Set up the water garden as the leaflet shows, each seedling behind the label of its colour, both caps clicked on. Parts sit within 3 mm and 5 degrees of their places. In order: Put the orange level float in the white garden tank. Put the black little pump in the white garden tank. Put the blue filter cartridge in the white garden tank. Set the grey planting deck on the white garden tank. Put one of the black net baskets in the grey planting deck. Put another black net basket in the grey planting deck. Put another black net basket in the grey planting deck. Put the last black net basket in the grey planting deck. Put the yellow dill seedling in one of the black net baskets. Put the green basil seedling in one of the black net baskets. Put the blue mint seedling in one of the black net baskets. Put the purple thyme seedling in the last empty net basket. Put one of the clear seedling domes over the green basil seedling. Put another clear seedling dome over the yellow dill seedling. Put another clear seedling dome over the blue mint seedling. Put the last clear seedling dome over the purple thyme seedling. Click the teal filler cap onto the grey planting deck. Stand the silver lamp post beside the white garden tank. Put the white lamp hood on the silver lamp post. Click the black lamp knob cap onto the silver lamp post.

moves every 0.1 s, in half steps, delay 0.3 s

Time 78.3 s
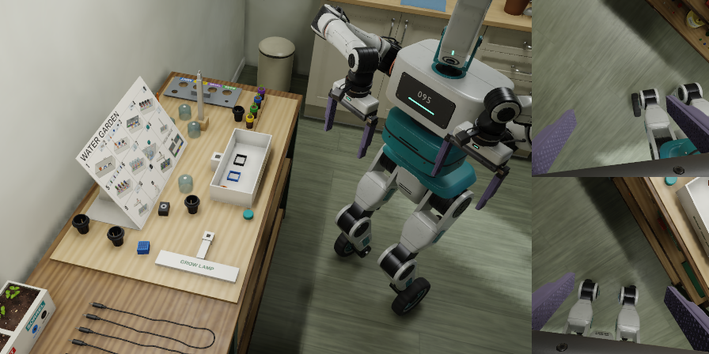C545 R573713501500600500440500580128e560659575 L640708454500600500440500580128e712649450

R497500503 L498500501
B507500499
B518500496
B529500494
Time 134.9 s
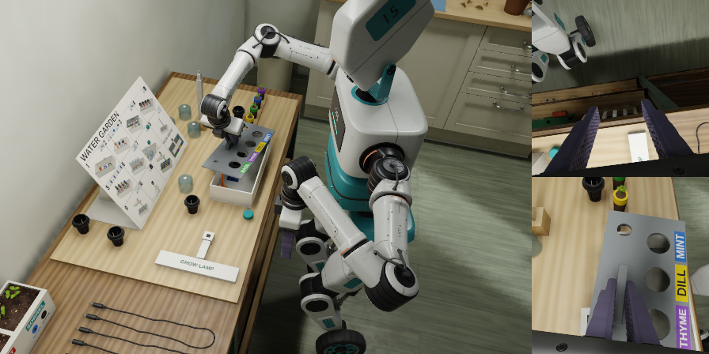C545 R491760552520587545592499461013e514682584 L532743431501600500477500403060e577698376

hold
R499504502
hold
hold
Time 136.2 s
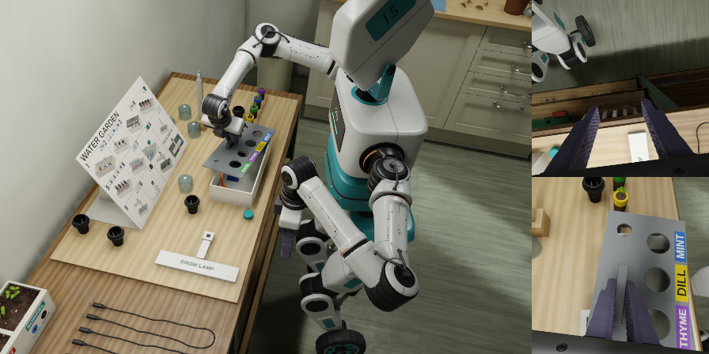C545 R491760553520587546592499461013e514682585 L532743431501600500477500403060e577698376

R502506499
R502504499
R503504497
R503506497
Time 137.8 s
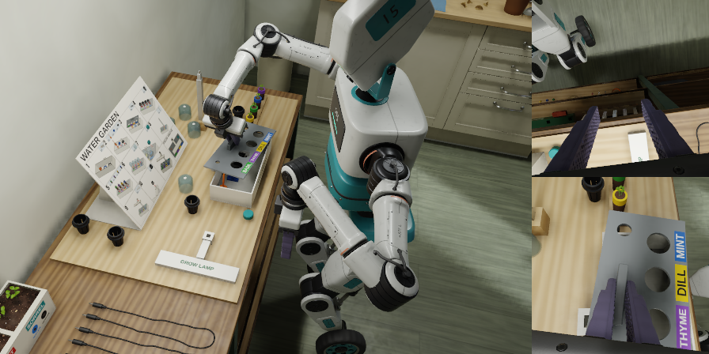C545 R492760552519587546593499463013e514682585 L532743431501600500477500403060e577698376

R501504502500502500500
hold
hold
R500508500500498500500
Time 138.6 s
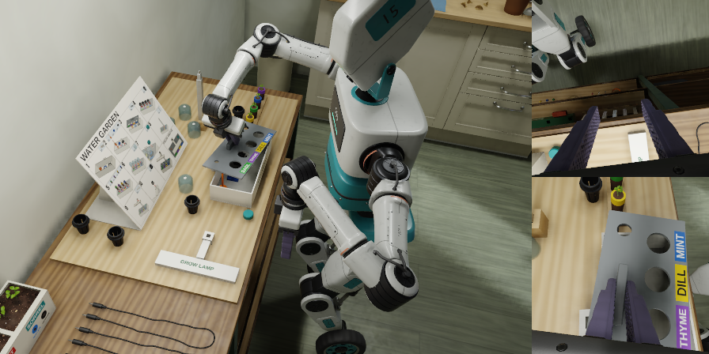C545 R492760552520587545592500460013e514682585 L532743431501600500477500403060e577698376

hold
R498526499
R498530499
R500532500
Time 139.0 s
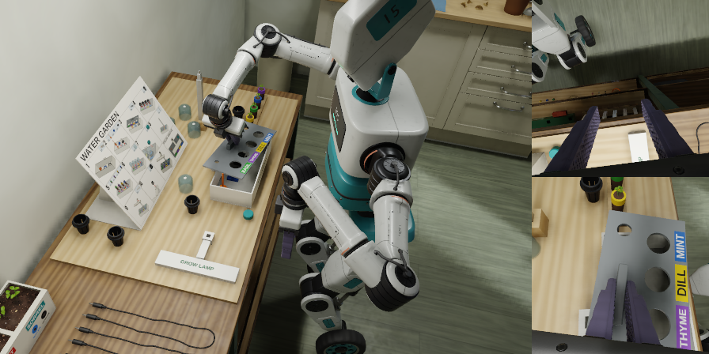C545 R492760552520587546592500461013e514682585 L532743431501600500477500403060e577698376

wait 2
R499500498500496500500e503488497
R500472492502494501500e508462486
R503460478504488499500e506462466
R505466462507482496500e502478451
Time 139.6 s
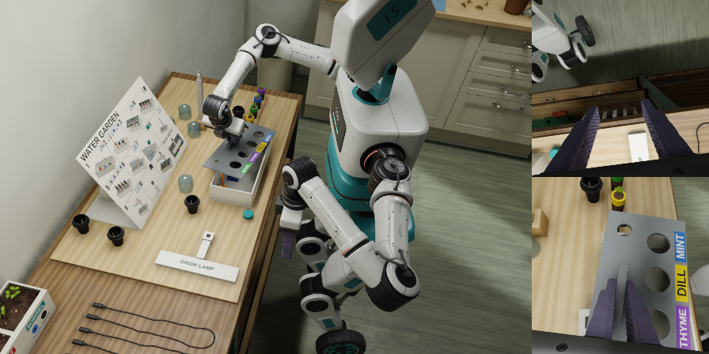C545 R492760552520587546592500461013e514682585 L532743431501600500477500403060e577698376

R503480457509478497500e502484438
R501486461509480497500e506480437
R503492478504488499500e505486462
R500496492
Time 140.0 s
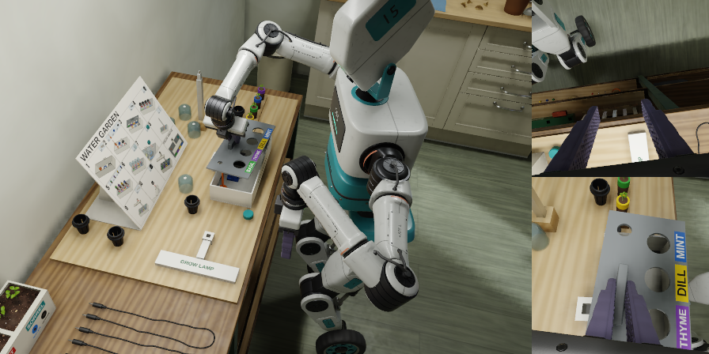C545 R492754546516584551596500471013e515676578 L532743431501600499477500403060e577698376

R499498502500500500500
hold
R500504500
R498520499501502498500
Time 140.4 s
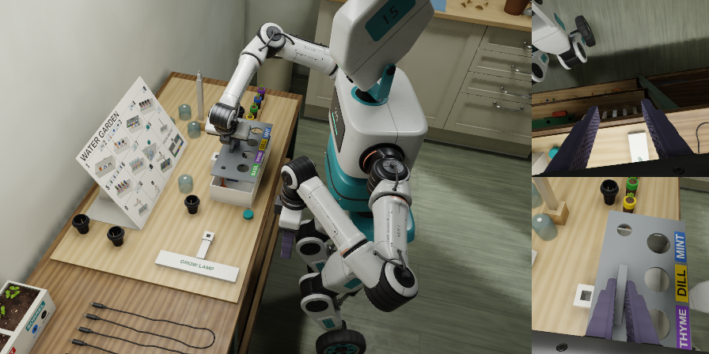C545 R492752542512583555598500479013e516674569 L532743431501600499477500403060e577698376

R498538501502504499500
R499544502
R500540500
R501532498
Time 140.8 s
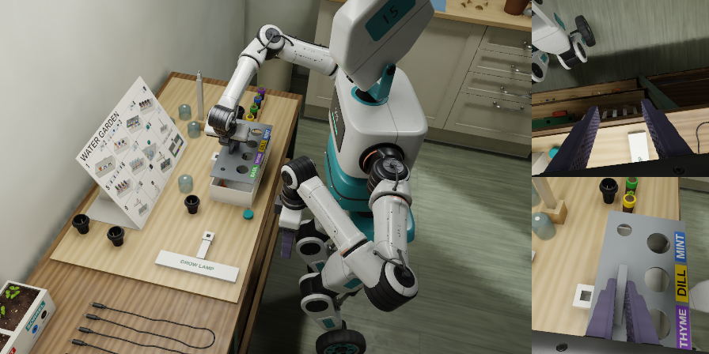C545 R492755543513582555597500477013e515675569 L532743431501600500477500403060e577698376

R501522498
R500510500
hold
R500502500
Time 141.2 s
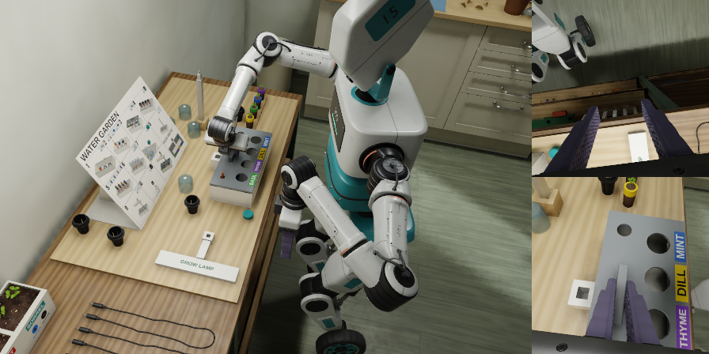C545 R492764543513582556597500477013e514680568 L532743431501600500477500403060e577698376

hold
R500502500501500498517
hold
hold
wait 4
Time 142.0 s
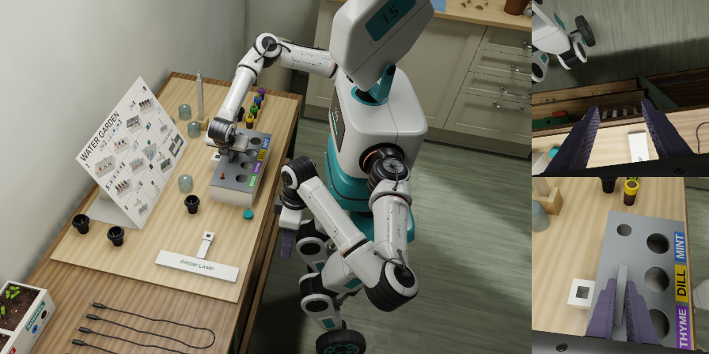C545 R492764543513582556597500477013e514681567 L532743431501600500477500403060e577698376

hold
R502478501
R500456500496500501500
R497456497480500504500
R498468493466500509500
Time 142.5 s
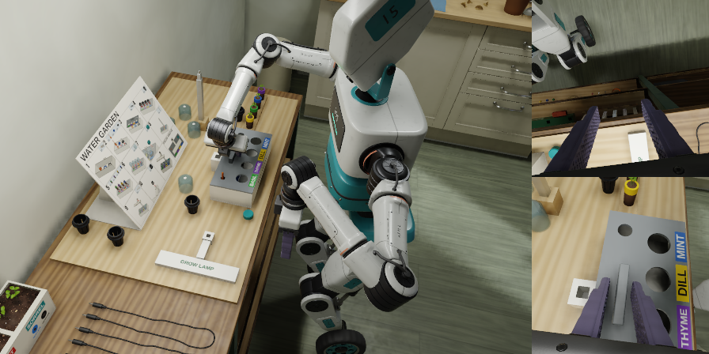C545 R492764543513582556597500477030e514681567 L532743431501600500477500403060e577698376

R498480491462500509500
R498488491467500507500
R498494493480502504500
hold
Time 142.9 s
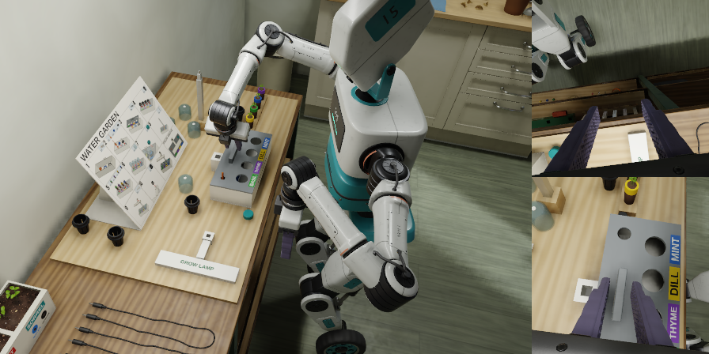C545 R492756542510589544597500477030e515674577 L532743431501600500477500403060e577698376

hold
hold
hold
B500500493
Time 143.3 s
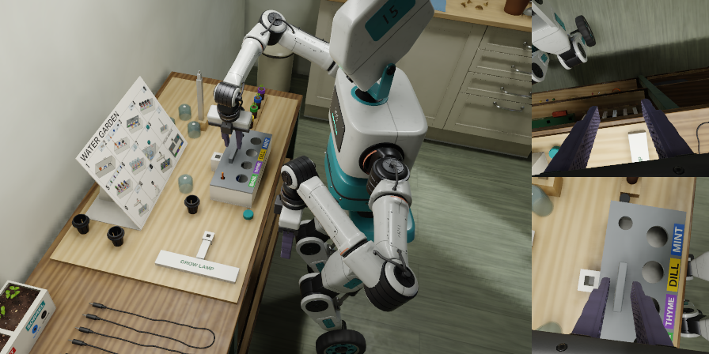C545 R492754540507595529597500477030e517672587 L532743431501600500477500403060e577698376

B500500479
R499502502 B500500464
L498500501 B500500452
R501500502 L498500501 B500500443
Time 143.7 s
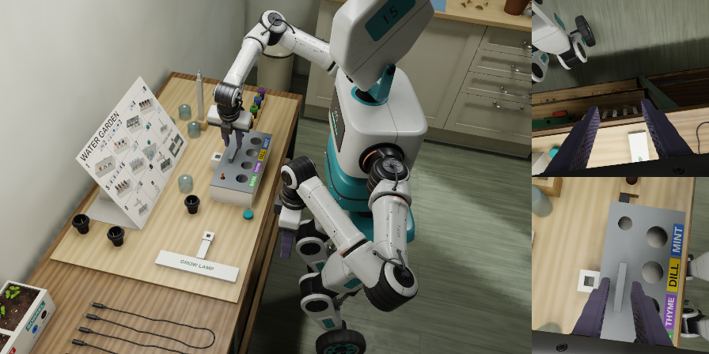C545 R492754541507595529597500476030e518672588 L531743432501600500476500403060e576698376

L499500502 B500500435
B500500430
R499500502 B500500429
B500500431
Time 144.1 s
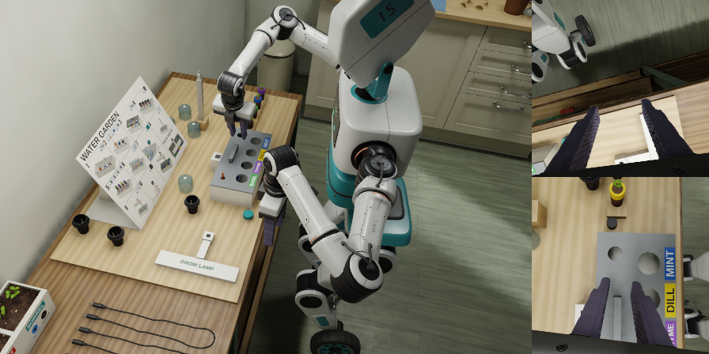C545 R497755556511595528593500463030e529673599 L520743442501600499463500407060e557698382

B500500436
B500500443
B500500454
R499500498 B500500467
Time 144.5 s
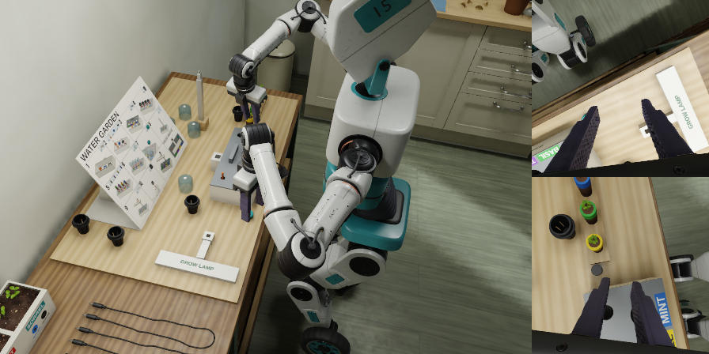C545 R509755578517595525583500444030e549672613 L507743462501600499444500417060e529698395

L501500498 B500500481
hold
R499500498 L501500498
hold
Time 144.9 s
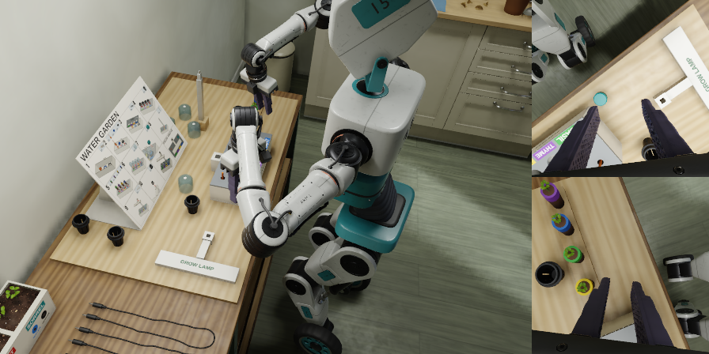C545 R519755591520595522573500432030e564672619 L501743476501600499432500426060e513698407

R500500500
L500500500
hold
hold
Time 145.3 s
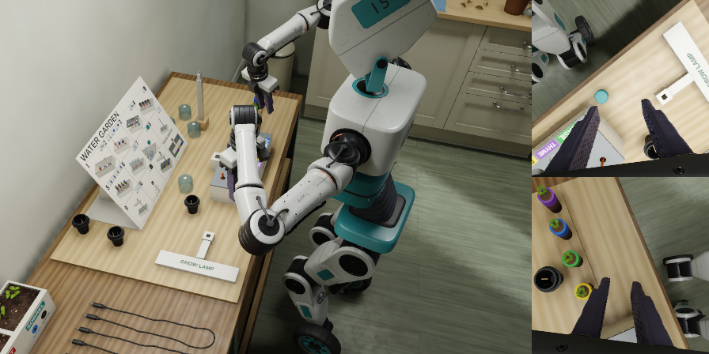C545 R520755592521595522573500431030e565673619 L500743477501600499432500427060e512698407

L466508494501498502504
L430516489505496504500
L407522484507496506500
L393526482506496508500
L386528482506496508500
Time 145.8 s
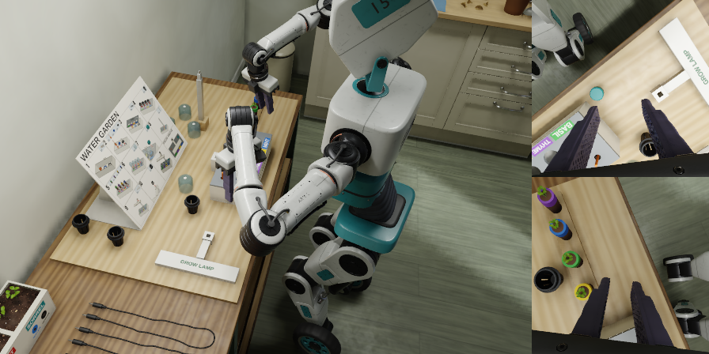C545 R520755592521595522573500431030e565673619 L495744477499600500432500426060e512699407

L384528482506496508500
L385526480505496510500
L385526480505494510500
L384526482505494510500
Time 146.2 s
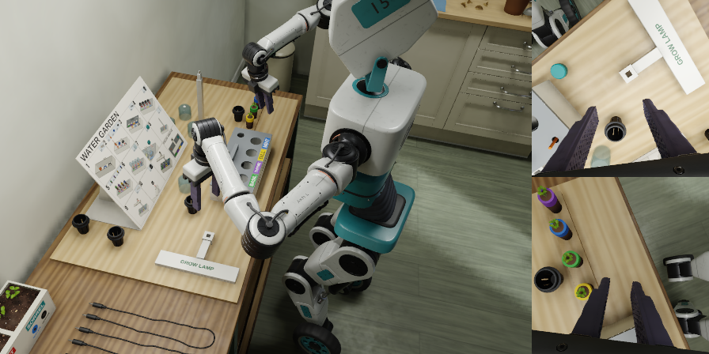C545 R520755592521595522573500431030e565673619 L472750473495600505435501424064e513700406

L384528484507496511500
L384526484507496511500
L384526482505494510500e466502538
L384526482505494510500e463502545
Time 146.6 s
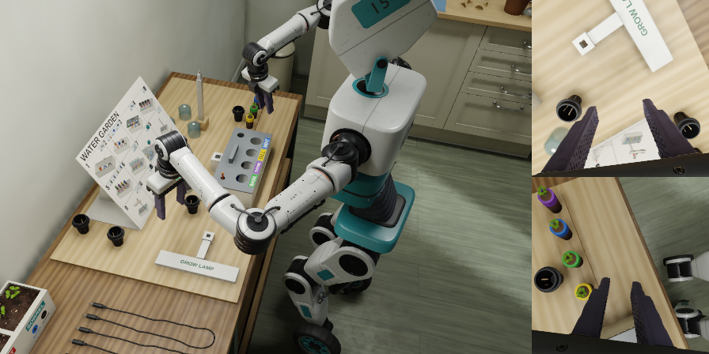C545 R520755592520595522573500431030e565673619 L447756468490599509438501422064e508702411

L386524482505496512500e461512553
L402522485503496509500e464514556
L424518490504496507500e470508550
L457508496e483500528
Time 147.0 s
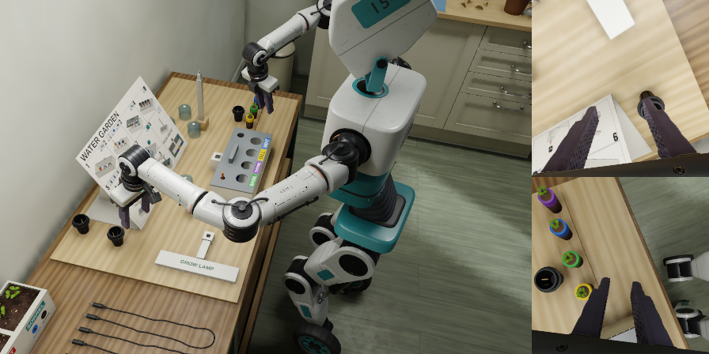C545 R520755592520595522573500431030e565673619 L422762464484598513441501419064e500704420

hold
L498498501
L499500502499500502500
L500504500
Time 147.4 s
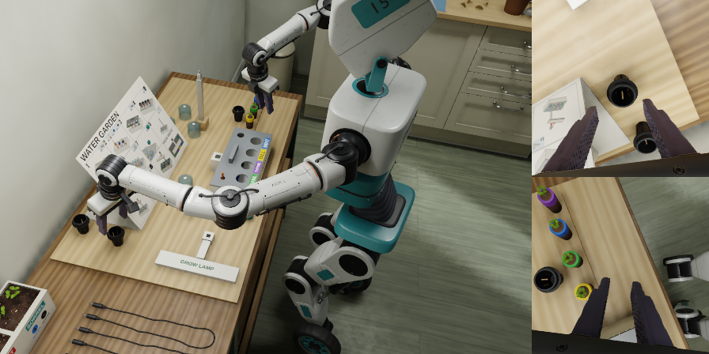C545 R520755592521595522573500431030e565673619 L408765462480597515442501418064e494706430

L499518496499500502500
L499532489
L500534492
L501528498
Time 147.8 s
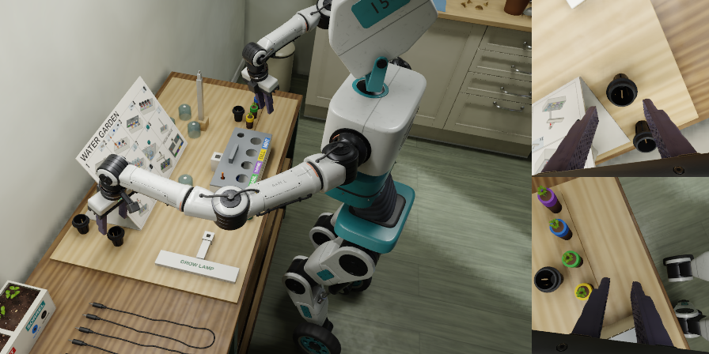C545 R520755592521595522573500431030e565673619 L408766462479597515442500418064e494706430

L500516500
hold
hold
L500500500500500500475
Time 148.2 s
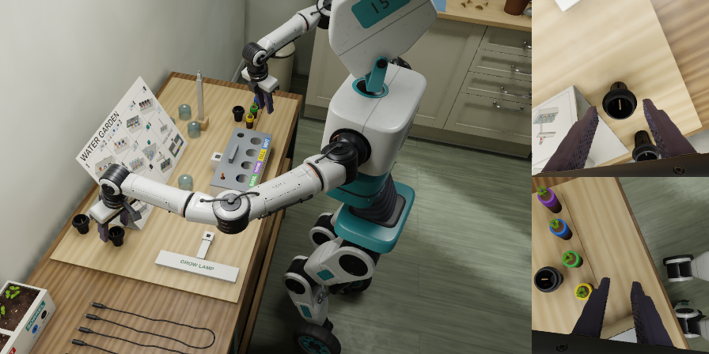C545 R520755592521595522573500431030e565673619 L408772461479597515442500418064e495708429

hold
hold
hold
hold
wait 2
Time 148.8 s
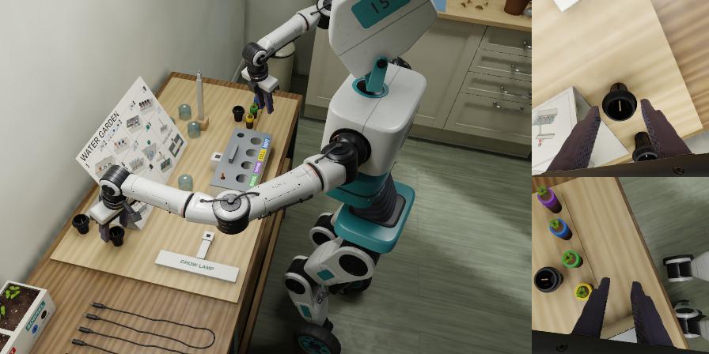C545 R520755592521595522573500431030e565673619 L408773461478597515442500418047e495708429

L500500500500500500497
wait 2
L516466511500506500500
L535432521500512500500
L557416534500520500500
L572420545500528500500
L588438554500534500500
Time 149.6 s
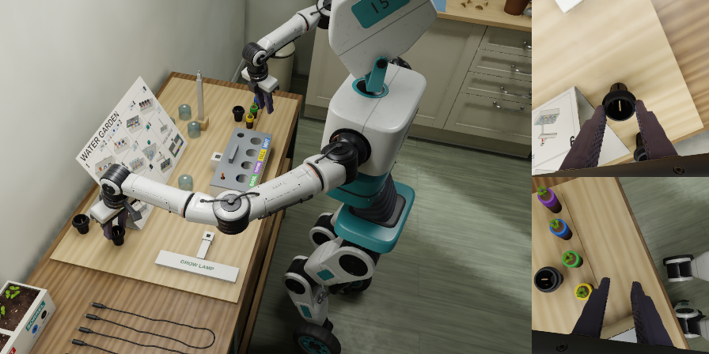C545 R520755592521595522573500431030e565673619 L409770462479597515441500419041e495707428

L601460560501538498500
L606474563501540498500
L610482566501542498500
L611482567501542496500
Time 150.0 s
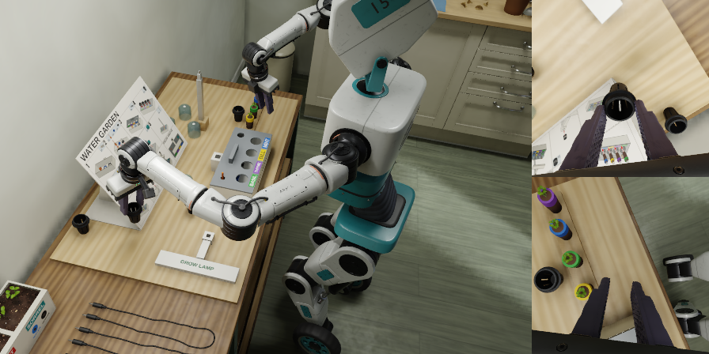C545 R520755592521595522573500431030e565673619 L425754471481596519426498432041e500703419

L613482568501542496500
L613482568501544498500
L611482567501544498500
L611482567501542496500e485492514
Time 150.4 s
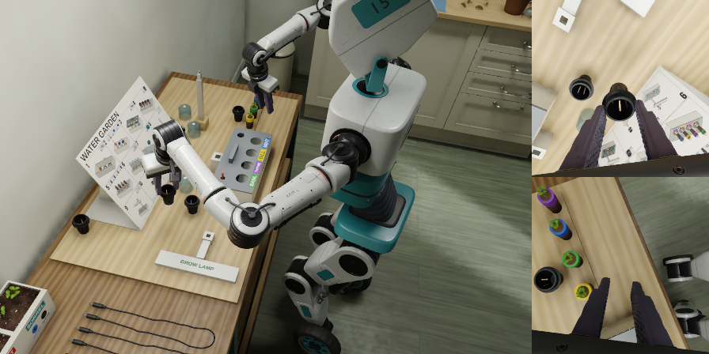C545 R520755592521595522573500431030e565673619 L448748485487596523409498458041e505702414

L611486567501542496500e479490523
L610502564501542498500
L607518561501540498500
L591526552501534498500
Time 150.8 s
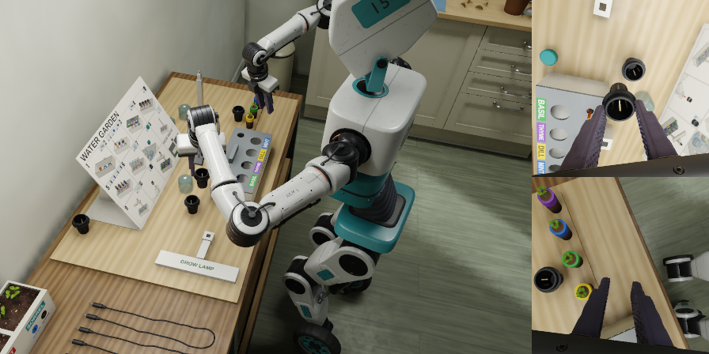C545 R520755592521595522573500431030e565672619 L473744499496596526401499488041e504701415

L570530540501526498500
L539520522501514496500
hold
hold
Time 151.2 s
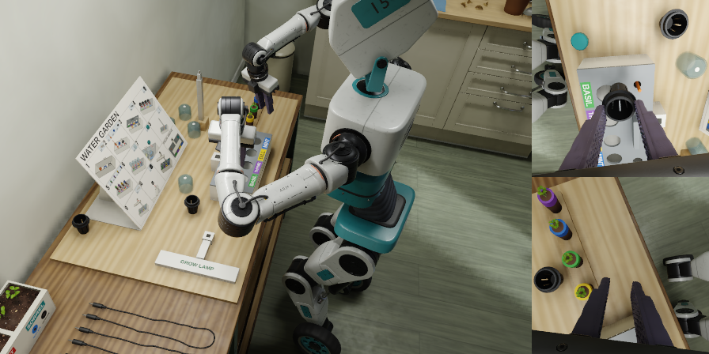C545 R520755592521595522573500431030e565673619 L495747512503597526402499517041e498702422

hold
L499524502
L499550502
L500556500500502500500
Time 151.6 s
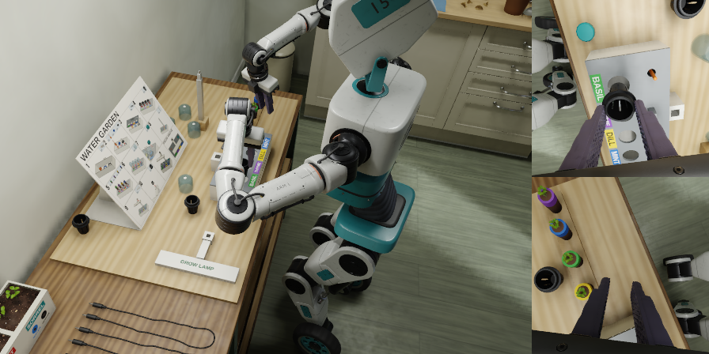C545 R520755592521595522573500431030e565673619 L500750515506596526403500523041e497703425

L500552500
L502540501
L502528501
L500514500
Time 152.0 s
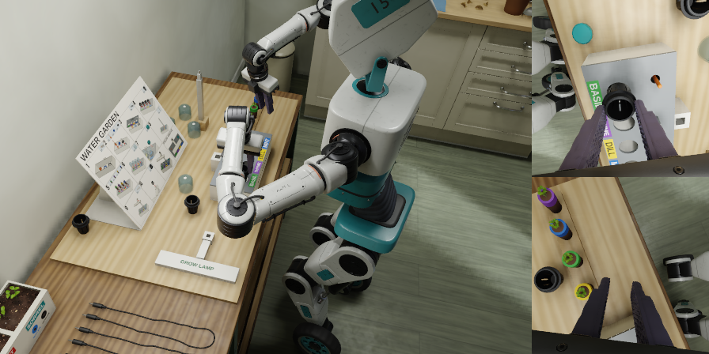C545 R520755592521595522573500431030e565673619 L500758515506596526403500524041e497706424

hold
hold
L498500499500500500517
hold
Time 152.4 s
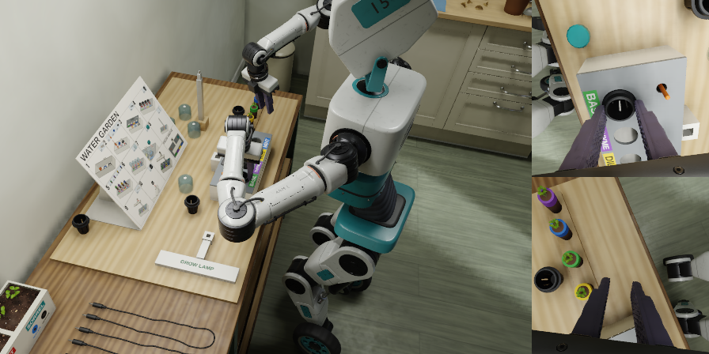C545 R520755592521595522573500431030e565673619 L500765515507596526403500524041e498708423

hold
hold
hold
hold
hold
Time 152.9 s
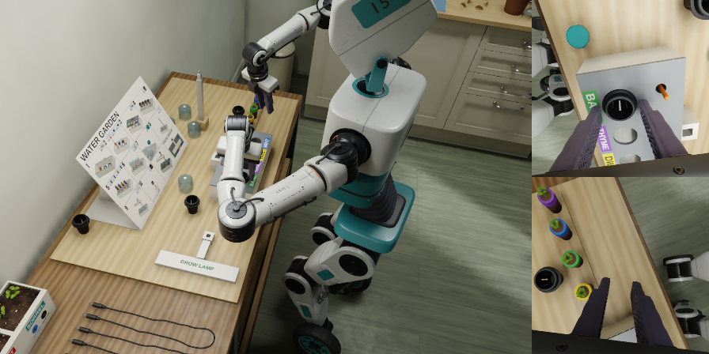C545 R520755592521595522573500431030e565673619 L500765515507596526403500524058e498708423

hold
R528494512497500503530 L500488500
R558488528494500507500 L496474499500500500520
R582484539491500508500 L479460487495502503500
R593482545489500509500 L452458471489504503500
R597482546489500509500 L420478455484506504500e498484501
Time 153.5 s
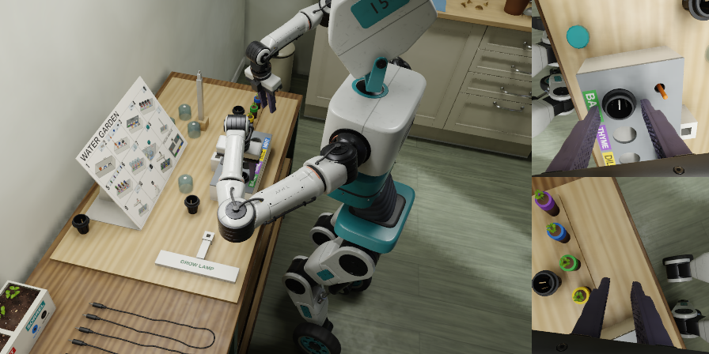C545 R524754594519596521573500431030e568672622 L500763515507596526403500524058e498708423

R599482546489500509500 L398504442482508505500e496486505
R599482545489500507500e644522550 L390528436479508506500
R601480547489502507500 L391538438479508508500
R599478546489502507500 L405538446481508509500
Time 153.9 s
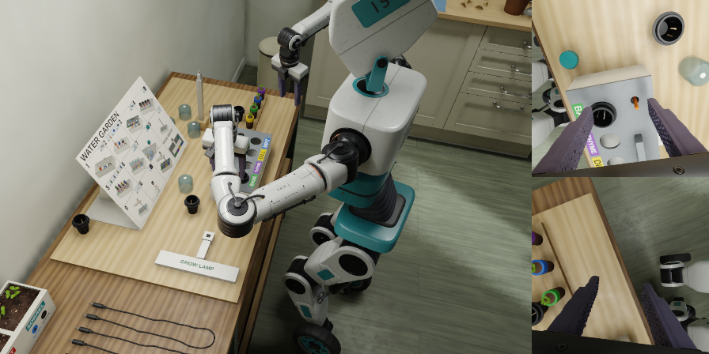C545 R544750603511599513573501432060e592670638 L487757508505598517404500528078e498705423

R597482546489500507500 L427534457483506507500
R584484540490500505500 L457520475490504505500
R564488530493500502500 L486508492
R537494517
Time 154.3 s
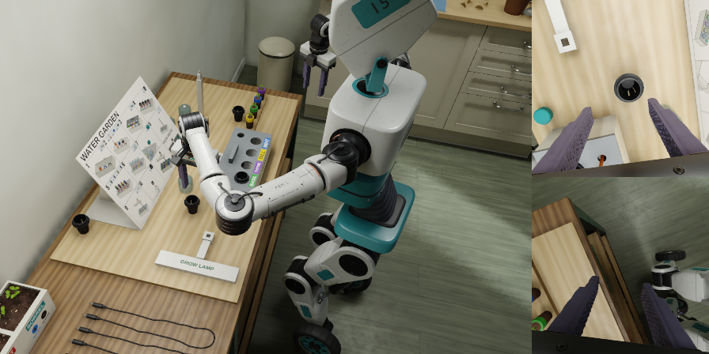C545 R566746613503600504573501431060e625679646 L465764495501600503406500533078e496704425

hold
R502500501501500498500
R500500500
L500502500
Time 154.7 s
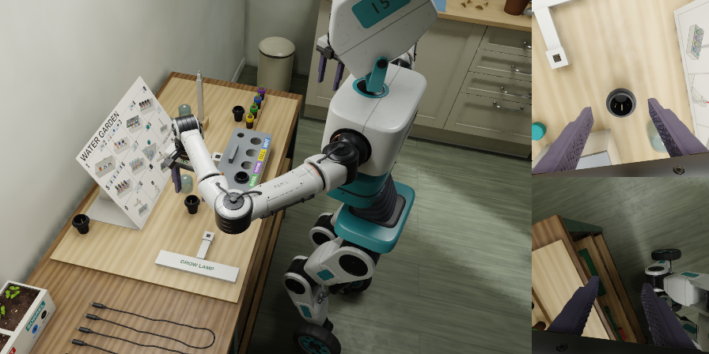C545 R577744618500600500573500431060e646692645 L461765493500600500406500534078e496705426

L499518502
L499534502
L499536502
L499530502
L500518500
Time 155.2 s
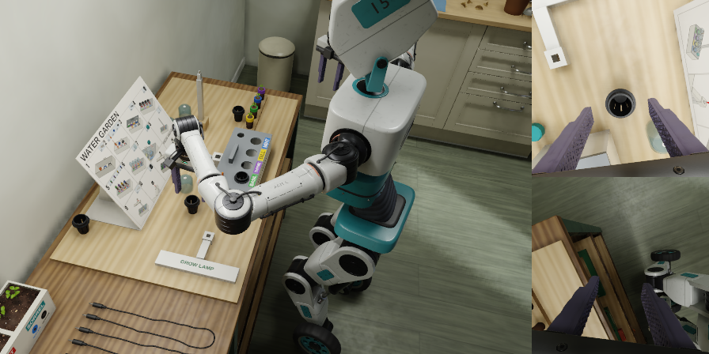C545 R577743618500600500573500431060e646692645 L461767493500600500406500534078e496705426

hold
hold
L500498500500500500461
hold
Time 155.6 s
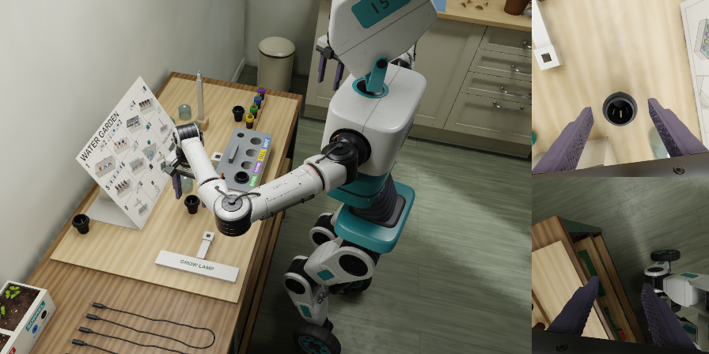C545 R577743618500600500573500431060e646692645 L461774494500600500406500534078e496707427

hold
hold
hold
hold
hold
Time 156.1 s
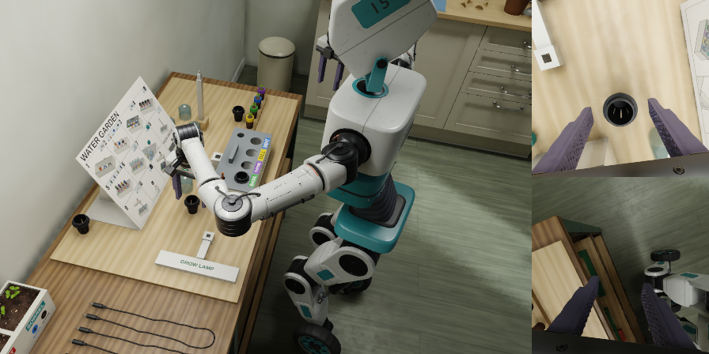C545 R577743618500600500573500431060e645692645 L461773493500600500406500534072e496707427

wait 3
L511468514500506500500
L523434528500514500500
L535412542500520500500
L545406551501526498500
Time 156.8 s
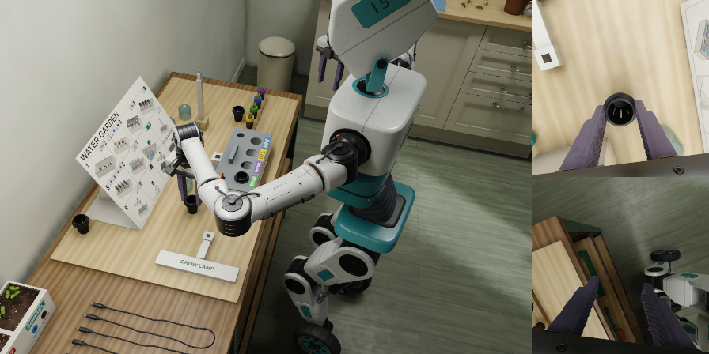C545 R577743618500600500573500431060e645692645 L461773493500600500406500534041e496707427

L552410557501530498500
Re498500499 L560420566498534499500e475462555
L567446575498538499500e477458564
L573474583500542500500e480464567
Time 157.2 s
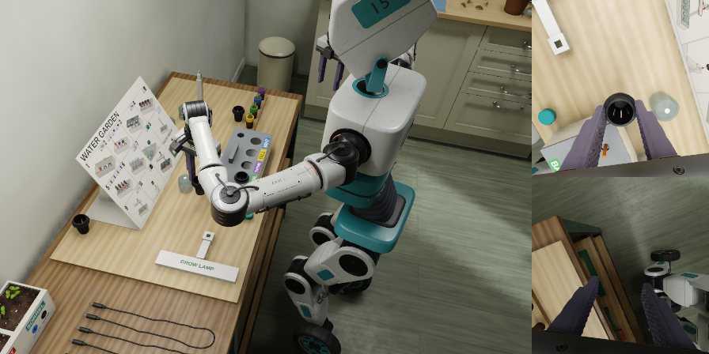C545 R577743618500600500573500431060e645692645 L468756502500600501412499548041e493703432

L578494588501546498500e482470574
L580506589501548498500e485480585
L580520589501546498500
L575532585501542498500
